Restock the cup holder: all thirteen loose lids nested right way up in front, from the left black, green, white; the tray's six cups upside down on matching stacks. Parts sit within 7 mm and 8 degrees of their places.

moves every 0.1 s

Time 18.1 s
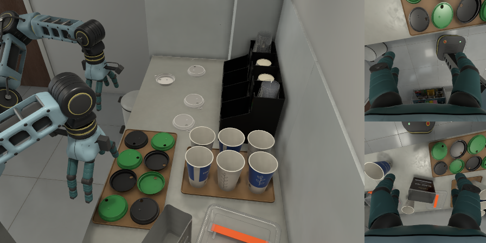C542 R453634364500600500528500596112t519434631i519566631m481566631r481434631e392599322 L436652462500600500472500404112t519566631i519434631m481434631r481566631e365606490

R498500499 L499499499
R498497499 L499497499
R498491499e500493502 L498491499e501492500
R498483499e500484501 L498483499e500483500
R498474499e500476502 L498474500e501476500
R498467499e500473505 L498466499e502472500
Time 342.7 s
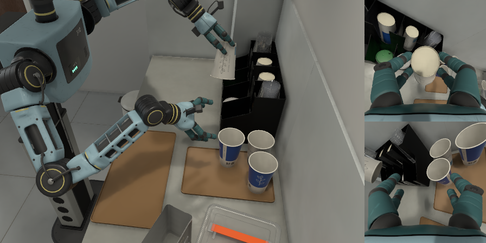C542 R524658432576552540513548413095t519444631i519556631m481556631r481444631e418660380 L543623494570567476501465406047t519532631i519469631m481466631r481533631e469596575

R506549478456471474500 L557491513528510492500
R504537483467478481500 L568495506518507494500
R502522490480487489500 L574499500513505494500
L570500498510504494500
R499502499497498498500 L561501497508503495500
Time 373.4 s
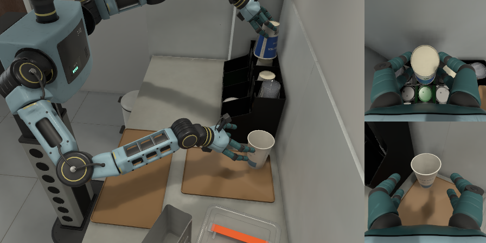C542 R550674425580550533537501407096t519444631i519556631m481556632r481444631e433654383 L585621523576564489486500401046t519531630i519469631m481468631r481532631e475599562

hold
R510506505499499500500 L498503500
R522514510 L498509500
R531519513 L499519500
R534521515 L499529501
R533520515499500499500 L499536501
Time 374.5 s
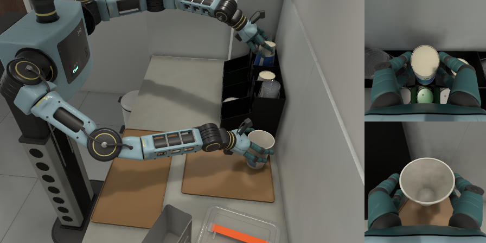C542 R569685433580550533539500408096t519444631i519556631m481556632r481444631e449649401 L586643522576564489486500401046t519531630i519469631m481468631r481532631e476608564

L498521500
hold
hold
L498501499500500501500
hold
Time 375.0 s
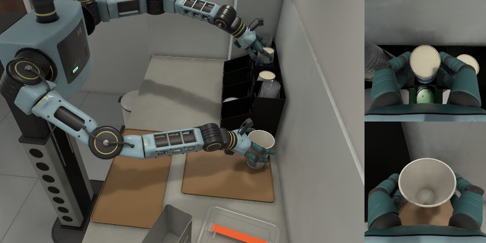C542 R569686434580550533538499408096t519444631i519556631m481556632r481444631e449649402 L586649523576564489486500401048t519532630i519468631m481467631r481533631e476610564

hold
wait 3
R497499499
hold
hold
hold
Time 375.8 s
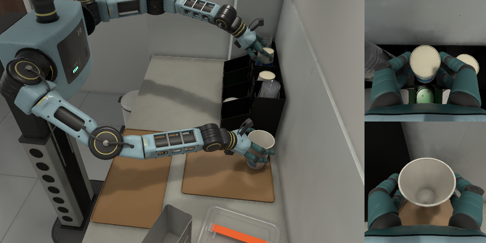C542 R569686433580550533538499408096t519444631i519556631m481556632r481444631e449649402 L586649522575565489486500401048t519532630i519468631m481467631r481533631e476610564

R498498500t500506500i500494500m500495500r500506500 Lt500498501i500504500m500504500r500496500
Rt500512500i500488500m500489500r500512500 Lt500499500i500501500m500501500r500499500
Rt500512500i500488500r500512500 Lt500501500i500499500m500499500r500501500
Rt500511500i500488500m500490500r500511500 Lt500503500i500497500m500497500r500503500
Rt500499500i500501500m500490500r500505500 Lt500505500i500495500m500495500r500505500
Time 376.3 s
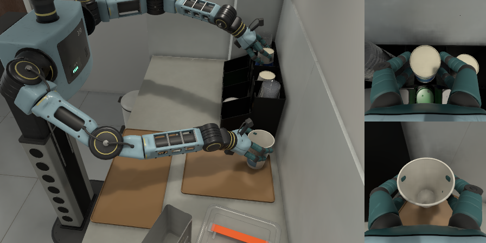C542 R569686433580550533538499408076t519455631i519547631m481545632r481457631e449649402 L586649522575565489486500401052t519534631i519466631m481465631r481535631e476610564

Rm500501500r500505500 Lt500511500i500489500m500489500r500511500
Rt500498500r500500499 Lm500492500r500508500
Rt500505500i500493500m500496500r500505500 Li500494500
Rm500494500r500505500 Lm500496500
Lm500495500
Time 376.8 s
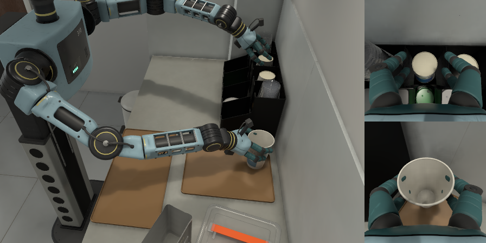C542 R569685433580550533538499408075t519455631i519546631m481544631r481459631e449649402 L586649522575565489486500401072t519544631i519456631m481459631r481544631e476610564

hold
Lm500495500
Lm500494500
hold
L497497501m500493500
L491484502500500499500
L481471503m500493499r500501500e492484516
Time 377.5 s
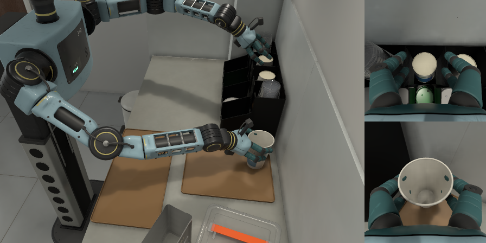C542 R569686433580550533538500408072t519456631i519545631m481543632r481460631e449649402 L585647522575565490486500401072t519544631i519456631m481456631r481544631e476610565

L461468506m500493499
R497497501 L442474506499499500500m500500499
R497490500 L431482501495498501500m500503500
R497480500 L430487493488496502500
R498464499 L440491480473492506500m500503501
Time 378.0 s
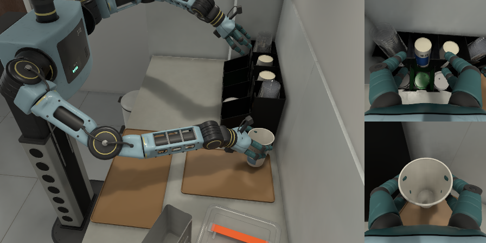C542 R569682433580550533538499408071t519457631i519544631m481542632r481460631e449649401 L562638523576564487490492401072t519544631i519456631m481455631r481544631e466605581

R499449499e503489491 L452494468459488510500
R497436500e504486489 L462497459450486515500m500501500
R493431502502501501500e504485489 L468498453445485520500
R486437507513507506500 L470499450445484524500
R478446511525514512500 L470499449445485527500
